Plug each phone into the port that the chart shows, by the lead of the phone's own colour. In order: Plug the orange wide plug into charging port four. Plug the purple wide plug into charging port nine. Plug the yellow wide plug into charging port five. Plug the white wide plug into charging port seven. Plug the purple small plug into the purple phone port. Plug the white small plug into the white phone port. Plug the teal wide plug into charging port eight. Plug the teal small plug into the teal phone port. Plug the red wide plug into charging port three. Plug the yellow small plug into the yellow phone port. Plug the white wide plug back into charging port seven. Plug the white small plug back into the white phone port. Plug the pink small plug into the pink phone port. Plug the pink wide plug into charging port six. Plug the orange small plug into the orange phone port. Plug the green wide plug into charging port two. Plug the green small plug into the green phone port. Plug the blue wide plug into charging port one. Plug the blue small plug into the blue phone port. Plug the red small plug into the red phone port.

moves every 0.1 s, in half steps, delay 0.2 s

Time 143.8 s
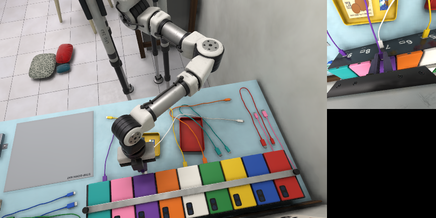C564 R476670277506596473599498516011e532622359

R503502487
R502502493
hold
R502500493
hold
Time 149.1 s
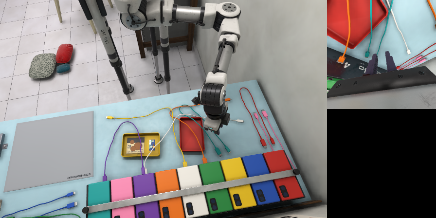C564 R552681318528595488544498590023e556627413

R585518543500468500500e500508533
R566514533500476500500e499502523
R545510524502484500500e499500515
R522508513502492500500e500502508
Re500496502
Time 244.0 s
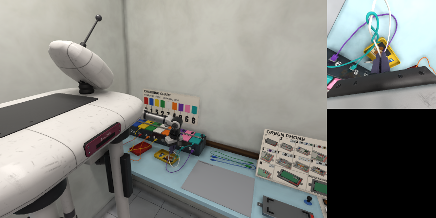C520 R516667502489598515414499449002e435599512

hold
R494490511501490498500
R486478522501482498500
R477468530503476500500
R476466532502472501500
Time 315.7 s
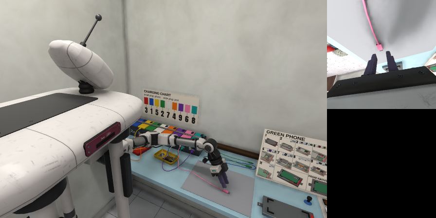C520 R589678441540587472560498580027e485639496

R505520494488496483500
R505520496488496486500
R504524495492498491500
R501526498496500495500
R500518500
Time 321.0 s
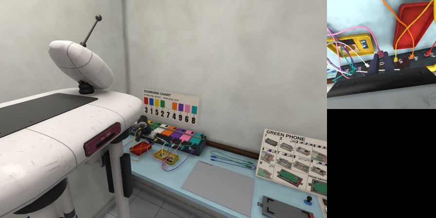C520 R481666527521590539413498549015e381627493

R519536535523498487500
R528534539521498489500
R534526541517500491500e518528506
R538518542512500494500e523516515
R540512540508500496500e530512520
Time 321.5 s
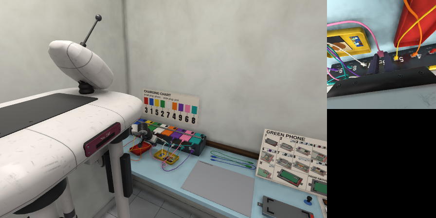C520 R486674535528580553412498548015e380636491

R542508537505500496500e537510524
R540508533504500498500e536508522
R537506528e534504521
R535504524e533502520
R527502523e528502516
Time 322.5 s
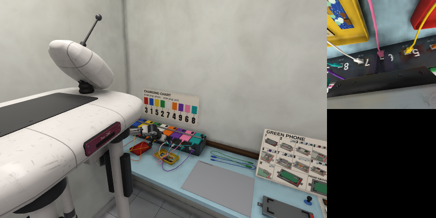C520 R502678550530576558413498549015e395639500

hold
R502500504
R504500508
R504500511501500498500
R506500512
R507500513
R511498516
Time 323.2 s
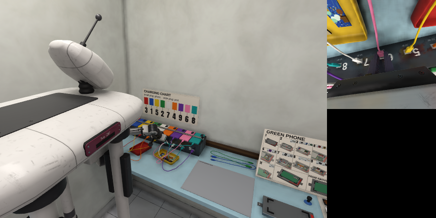C520 R502678551531575558413498548015e396639500

R509500517
R509500517
R507500513
R506500512
R502500507
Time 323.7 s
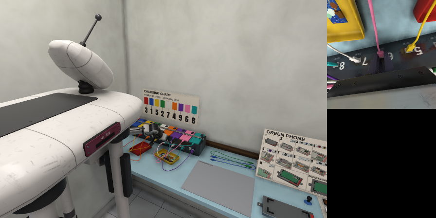C520 R504678553530576557412498548015e398639501

R500500500
R498500499
hold
hold
R500498500500500500515
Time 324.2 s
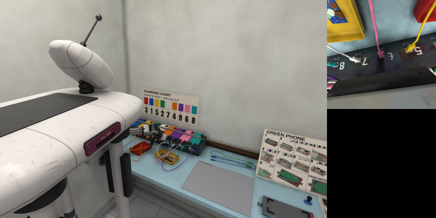C520 R504678553531575558413498548015e397640501

R500498500500500500512
hold
hold
hold
hold
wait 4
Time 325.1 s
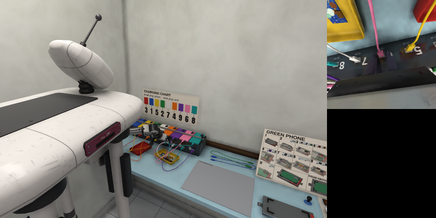C520 R504677553531575558413499548027e397640501

R496496492
R489484481e487486497
R473474469498500503494
R456472459495500504496
R438470453490498507500
R426466448486494509506e447468474
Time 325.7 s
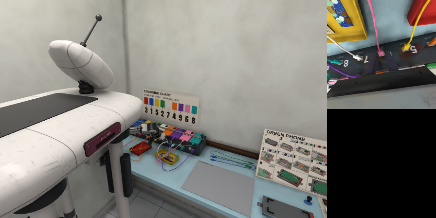C520 R500674549530576558413498548027e395637500

R417456447479484511500e453454479
R410446446472474514500e464444485
R403442449469464514500
R394448457469456511500
R386466471475448506500
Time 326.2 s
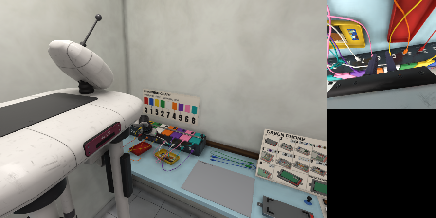C520 R480663535517587547407498537023e383628494

R377484486483440502500e445468450
R373500498489436501500e436454439
R371504504492434501500e439456435
R372506505493434500500
R372506505494434498500e449464428
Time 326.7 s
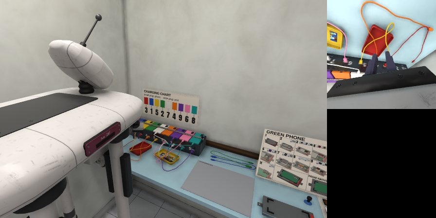C520 R449657530494594535401498488023e370619483

R377512506496436499500e459470436
R383522508497440500500e469494446
R400540512496448499500e478522460
R415556516497456500500
R429566516500462500500
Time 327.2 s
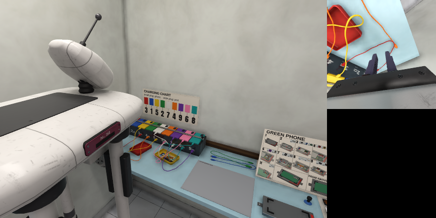C520 R416662531478595522425498434023e357615464

R438568518500466500500e490532480
R448562515500472500500e494526485
R460548512500480500500e496520489
R477530507500488500500
R489512504
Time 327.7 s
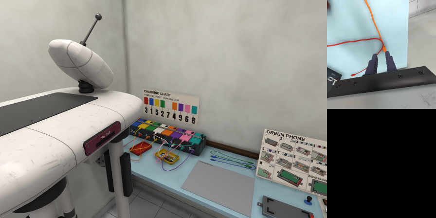C520 R401677535473595515445498416023e355622460

hold
hold
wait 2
R484508505502500501503
R469518511
R461528515502500501500
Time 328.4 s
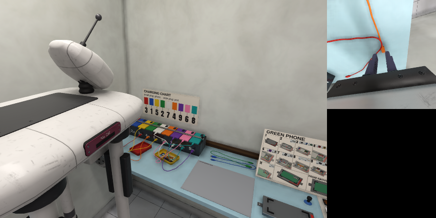C520 R399679536473595514448498414023e355624460

R466532512502500501500
R489528501503500500496
R509518492e500504497
R524510485
R525504484
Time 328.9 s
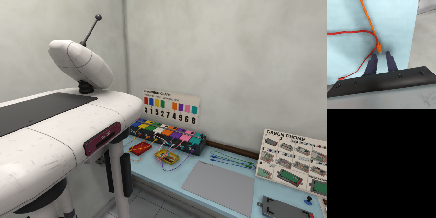C520 R392686538472595515448499414025e354627457

R519502489
R506502495
hold
R500502500
R500502500500500500479
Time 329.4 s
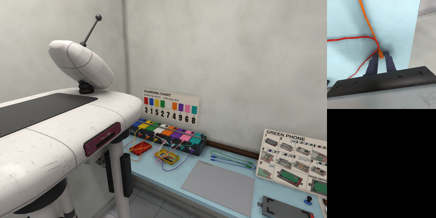C520 R396687535472595516448499414021e354628457

hold
hold
hold
hold
hold
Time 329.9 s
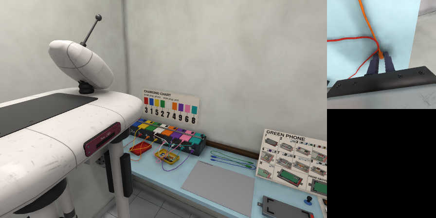C520 R396687535472595516448499414011e354628457

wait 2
R494490488500498500500
R489478474499496502500
R499458469500500500500
R518440471500510500500e491466486
R535426471500518500500
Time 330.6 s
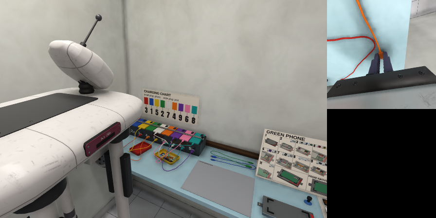C520 R395684532472595515450499414011e353627455

R549418469499524502500
R568426467498532499500
R586438463497538498500
R597448459497542498500e514446531
R603452458497542498500e519426537
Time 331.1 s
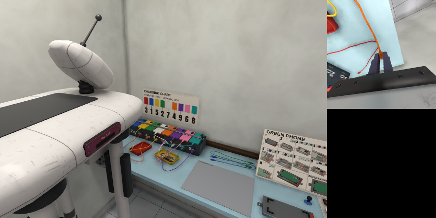C520 R408666524476595521433499426011e352619454

R604454459498544499500e526438545
R606458463497544498500e532468557
R608462474498548499500e539480568
R611466487498552499500e550480576
R613474501500556500500
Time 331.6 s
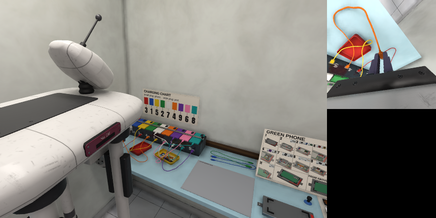C520 R434654514486596526410498457011e358606465

R613478514502558501500
R614484522503558500500
R611486527504558498500e567498567
R603492533504552498500e566498558
R594500542501544498500
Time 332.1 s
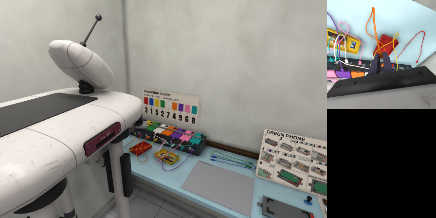C520 R464648516499595530400497506011e373602485

R584510552501534498500
R571518559501526498500
R563522563501520498500e552536537
R559524565501516498500e554534534
R557530567503516500500e551522529
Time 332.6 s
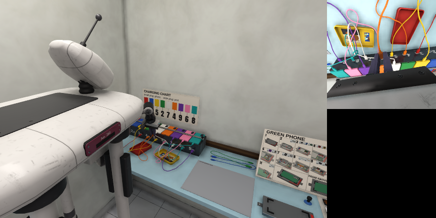C520 R485649529510595529408498538011e389605499

R554534564503514500500
R543546556500508500500
R532556547500504500500
R523544543
R516524535
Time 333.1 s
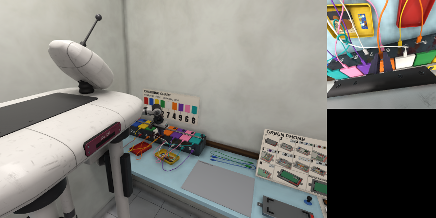C520 R499658544513595527413498549011e403611507

R510508520
hold
hold
hold
hold
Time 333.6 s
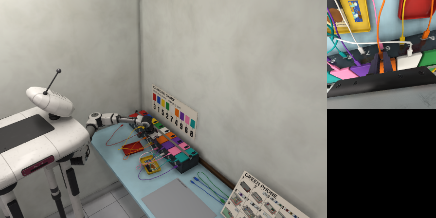C532 R487800615523595520440497580011e384752615

R503500503
R507498506498498501500
R511498507
R510500509
R510500509
R512500511
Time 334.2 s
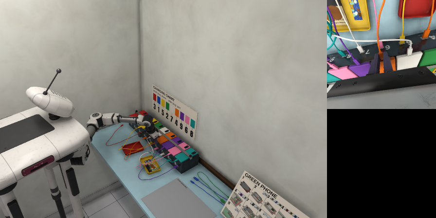C532 R488799616522596519440498580011e386752615

R514500512e511492498
R516500512
hold
hold
R505500505
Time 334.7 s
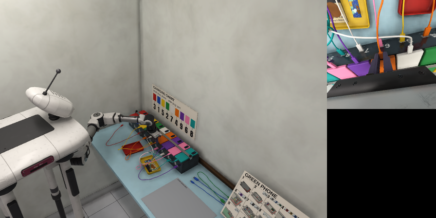C532 R490799617521596518440498580011e388751615

R500500502
R498500500
hold
hold
R500500500500500500514
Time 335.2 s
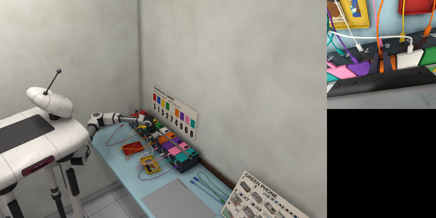C532 R490799617523595520440498580011e387751615

R500500500500500500512
hold
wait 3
R498496500
R495480495
R494466484500500498504
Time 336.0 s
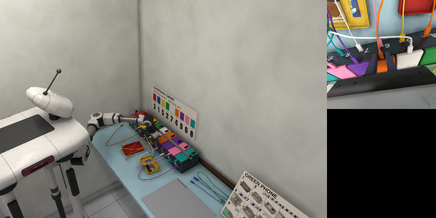C532 R490799617523595520440498580023e387751615

R512466460503500495500
R534478436506500491500e530482495
R548492427509500490500
R547500435509500490500
R534512461506500491500
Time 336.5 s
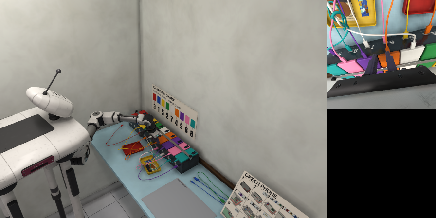C532 R492793610526594522440498580027e389748615

R523524483
R514532501
R509530504
R505520503
hold
